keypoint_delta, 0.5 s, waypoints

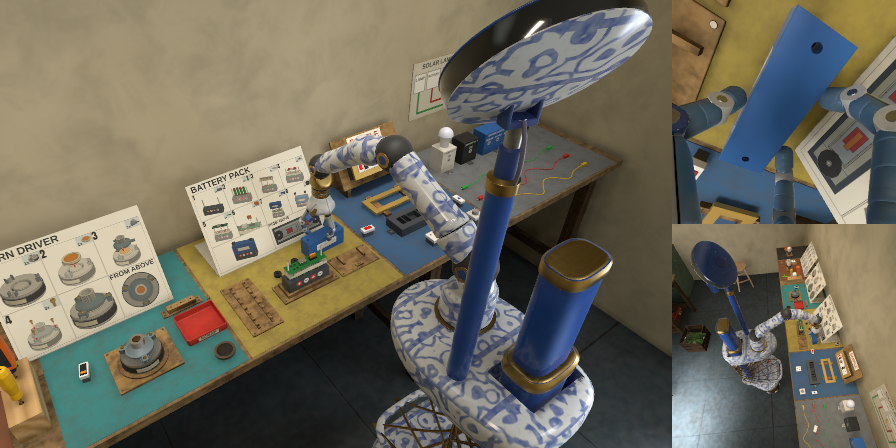R -52 1073 1320, -2 100 0, -61 -1 79, 66, tips 0 -43 146, 35 20 146, -35 20 146. Base. Camera 1138, 0 62 78, 100 0 0

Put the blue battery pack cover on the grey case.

R501519499504500493492499508t500497500i504503500m495503501 B500500500
